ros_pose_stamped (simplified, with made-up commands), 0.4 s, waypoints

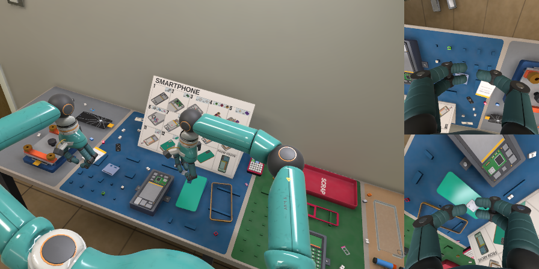R 529 39 95, -1 2 -100, 81 59 0, 13, tips 0 -16 130, 12 14 131, -12 14 131. L 480 388 109, -3 -10 -99, 16 98 -10, 14, tips 0 16 130, 12 -15 131, -12 -15 131. Base. Camera -171 -46 881, 76 5 -65, 14 -99 9
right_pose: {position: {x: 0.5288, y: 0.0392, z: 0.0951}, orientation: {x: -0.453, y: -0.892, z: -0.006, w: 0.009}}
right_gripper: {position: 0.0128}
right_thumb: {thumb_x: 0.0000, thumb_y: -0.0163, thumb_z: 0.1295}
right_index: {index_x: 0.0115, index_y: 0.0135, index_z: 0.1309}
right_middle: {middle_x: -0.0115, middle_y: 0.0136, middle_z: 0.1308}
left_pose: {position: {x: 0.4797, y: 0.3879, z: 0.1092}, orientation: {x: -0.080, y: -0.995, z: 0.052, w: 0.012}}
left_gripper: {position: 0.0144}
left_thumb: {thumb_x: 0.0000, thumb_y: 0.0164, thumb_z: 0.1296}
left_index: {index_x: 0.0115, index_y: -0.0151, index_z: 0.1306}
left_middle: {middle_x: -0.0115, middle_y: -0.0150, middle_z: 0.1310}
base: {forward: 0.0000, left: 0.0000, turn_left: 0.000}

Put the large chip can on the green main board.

right_pose: {position: {x: 0.5322, y: 0.1264, z: 0.0745}, orientation: {x: -0.464, y: -0.886, z: -0.008, w: 0.009}}
right_gripper: {position: 0.0000}
right_thumb: {thumb_x: 0.0000, thumb_y: -0.0131, thumb_z: 0.1280}
right_index: {index_x: 0.0115, index_y: 0.0108, index_z: 0.1297}
right_middle: {middle_x: -0.0115, middle_y: 0.0108, middle_z: 0.1298}
left_pose: {position: {x: 0.4799, y: 0.3878, z: 0.1091}, orientation: {x: -0.080, y: -0.995, z: 0.052, w: 0.012}}
left_gripper: {position: 0.0148}
left_thumb: {thumb_x: 0.0000, thumb_y: 0.0166, thumb_z: 0.1298}
left_index: {index_x: 0.0115, index_y: -0.0153, index_z: 0.1306}
left_middle: {middle_x: -0.0115, middle_y: -0.0151, middle_z: 0.1310}
base: {forward: -0.0001, left: -0.0001, turn_left: 0.000}
